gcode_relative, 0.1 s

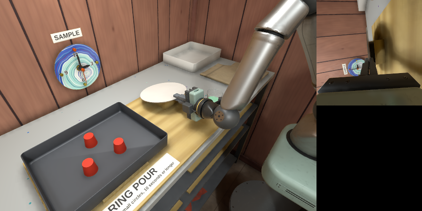R 495 240 82, 96 -16 -21, -21 3 -98, 2. Camera 137 710 490, 56 -57 -61, -72 -69 -2

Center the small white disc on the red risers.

G91 G1 X0.0 Y-0.2 Z1.6 A0.0 B0.0 C0.0 S0.0
